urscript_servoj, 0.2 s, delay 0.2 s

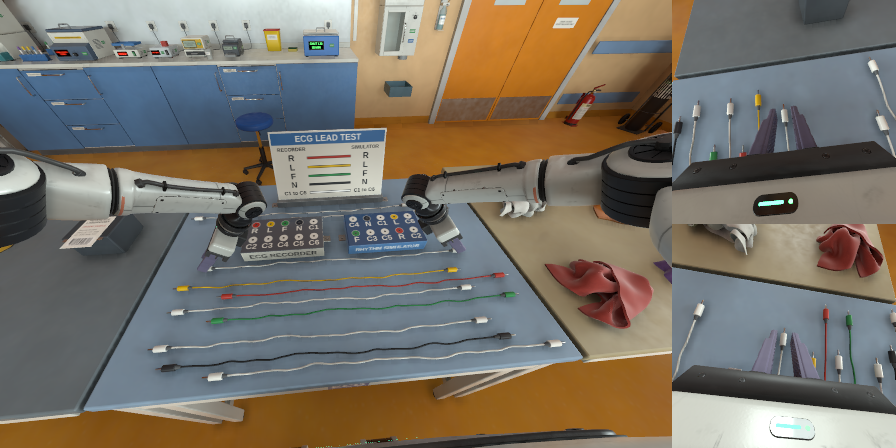R joints 93 29 -125 77 73 -88 -38, 530 -380 38, 2 -65 -76, -100 -2 0, 25. L joints 94 20 -127 76 81 -90 -31, 519 314 39, -2 64 -77, 100 3 0, 26. Torso joints 365. Base. Head -4 46. Camera 151 -6 536, 70 -5 -72, -7 -100 0
servoj([1.6237, 0.5090, -2.1878, 1.3524, 1.2733, -1.5349, -0.6674]) # right
rq_move(204) # right
servoj([1.6443, 0.3476, -2.2232, 1.3283, 1.4164, -1.5669, -0.5394]) # left
rq_move(203) # left
set_torso([0.365])
set_base([0.000, 0.000, 0.0000])
set_head([-0.0737, 0.7985])

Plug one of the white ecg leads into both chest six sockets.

servoj([1.5669, 0.4877, -2.1900, 1.3029, 1.2528, -1.4990, -0.6591]) # right
servoj([1.5562, 0.3495, -2.1664, 1.2824, 1.3429, -1.5730, -0.5401]) # left
rq_move(202) # left
set_base([0.000, 0.000, -0.0001])
